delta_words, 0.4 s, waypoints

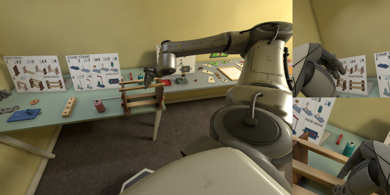R -5 419 492, -30 95 -7, -18 2 98, 4, tips 16 36 134, 17 64 136, 7 49 67, -11 47 60. L -554 311 268, -7 73 68, 59 58 -56, 45, tips 14 -20 134, 25 -81 135, 7 -81 135, -11 -82 132. Base. Head -30 47. Camera 636, 0 73 68, 100 0 0

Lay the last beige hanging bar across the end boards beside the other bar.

R down 6 away 1 open 3t500498499i500503500m500500500r500499500 L right 0 open 1t500500500i500500500m500499500 B500500500
